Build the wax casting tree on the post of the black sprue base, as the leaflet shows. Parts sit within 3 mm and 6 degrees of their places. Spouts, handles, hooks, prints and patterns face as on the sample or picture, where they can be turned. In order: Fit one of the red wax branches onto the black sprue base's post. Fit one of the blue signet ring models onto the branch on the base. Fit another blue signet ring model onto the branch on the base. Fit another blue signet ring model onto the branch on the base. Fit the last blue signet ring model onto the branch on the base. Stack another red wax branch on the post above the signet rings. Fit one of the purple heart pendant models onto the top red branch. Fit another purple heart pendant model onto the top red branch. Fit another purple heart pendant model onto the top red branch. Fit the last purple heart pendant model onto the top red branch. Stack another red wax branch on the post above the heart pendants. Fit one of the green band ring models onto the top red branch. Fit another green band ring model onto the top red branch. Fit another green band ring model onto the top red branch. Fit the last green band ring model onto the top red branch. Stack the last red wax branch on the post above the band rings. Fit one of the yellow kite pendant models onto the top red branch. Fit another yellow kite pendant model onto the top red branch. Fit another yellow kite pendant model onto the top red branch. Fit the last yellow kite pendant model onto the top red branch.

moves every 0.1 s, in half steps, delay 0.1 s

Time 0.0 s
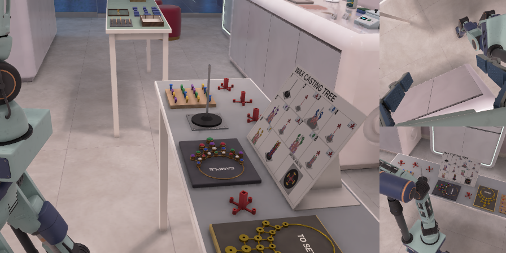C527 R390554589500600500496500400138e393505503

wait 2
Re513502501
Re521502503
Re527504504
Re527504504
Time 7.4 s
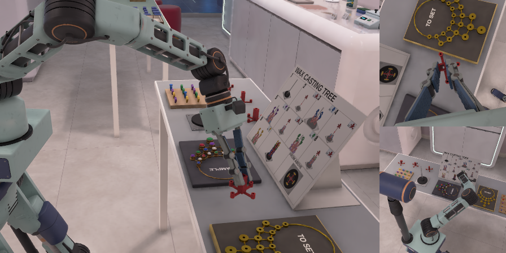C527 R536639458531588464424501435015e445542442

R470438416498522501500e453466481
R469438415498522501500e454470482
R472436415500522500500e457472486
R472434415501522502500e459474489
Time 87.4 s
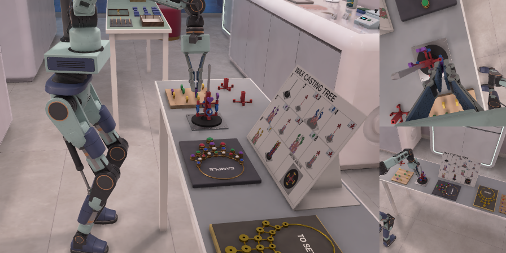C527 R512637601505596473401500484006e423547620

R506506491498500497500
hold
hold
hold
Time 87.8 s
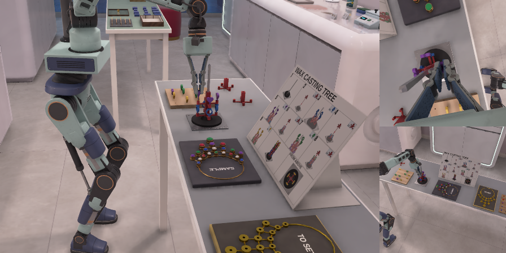C527 R513638599506596473401501484006e424549620

R500504500
R500506500
R500508500
R500508500
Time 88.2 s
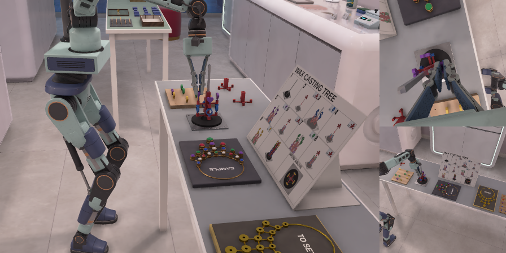C527 R513639599506596472401501484006e424549619

R500510500
R500512500
R500510500
hold
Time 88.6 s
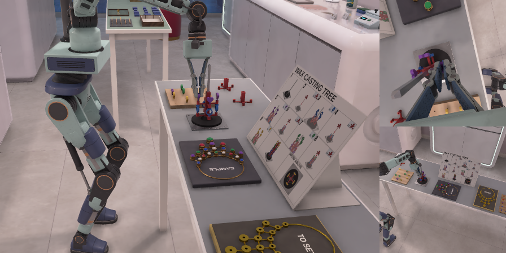C527 R513641598506596472401501484006e425550619

hold
hold
hold
R500500500500500500509
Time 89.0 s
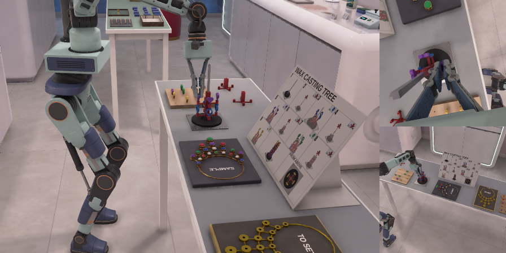C527 R513641599506596472401501484006e425550619

hold
hold
hold
hold
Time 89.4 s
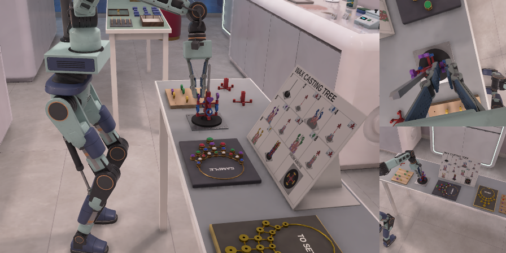C527 R513641598506596472401501484015e425550619

hold
hold
hold
hold
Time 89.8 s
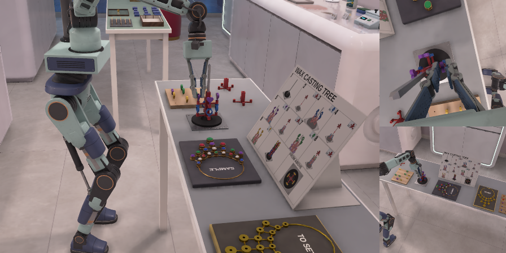C527 R513641598506596472401501484015e425550619

hold
hold
hold
hold
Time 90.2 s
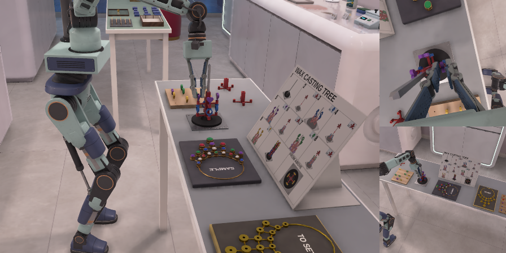C527 R513641598506596472401501484015e425550619

hold
hold
hold
hold
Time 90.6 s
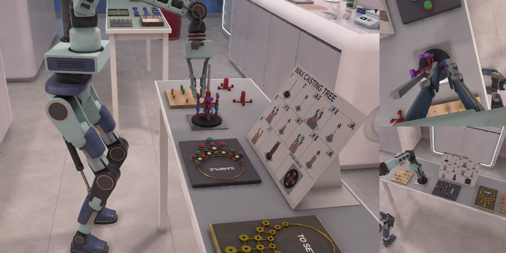C527 R513641598506596472401501484015e425550619

hold
hold
R499492503
R499482506
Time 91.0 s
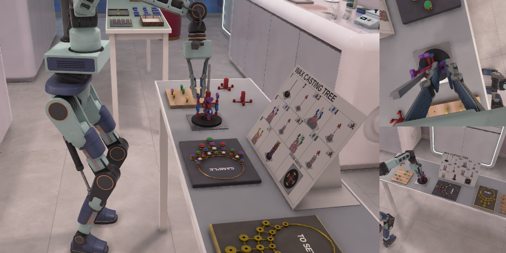C527 R513641599506596472401501484015e425550619

R498468508e493488504
R495462518e492484506
R482482546e487476509
R469506576e485470513
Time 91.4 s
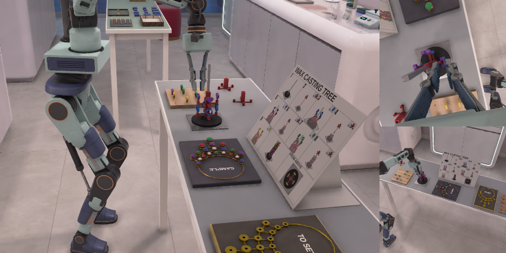C527 R512635602506596472401502484015e423547620

R461524592e487472513
R460528595501500502505e493476514
R459532597e500480517
R461530596e505482518
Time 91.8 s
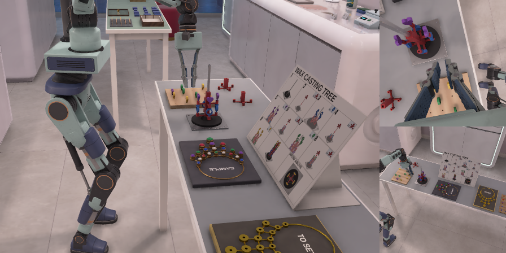C527 R503641625506596472401501483021e421540624

R459530597e510484518
R459530597e517486518
R459528597501502502500e523488520
R461528596e529492521
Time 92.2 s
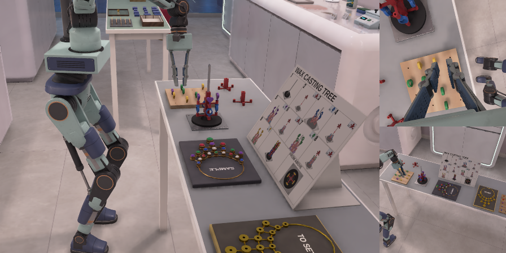C527 R495647646506596472401501484020e424536629

R463530588e532498519
R469532572e534504515
R481538537e529514504
R494544506e522524493
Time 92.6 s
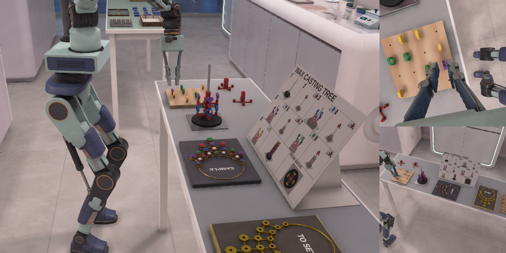C527 R488654661505596472401501484020e431537632

R503536491
R503522491
R501510497
R500504500
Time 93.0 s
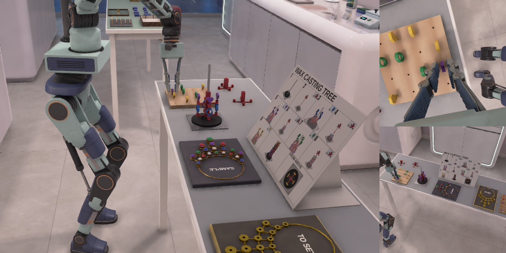C527 R488660659505596473401501484020e433540631

hold
hold
R500500500500500500487
hold
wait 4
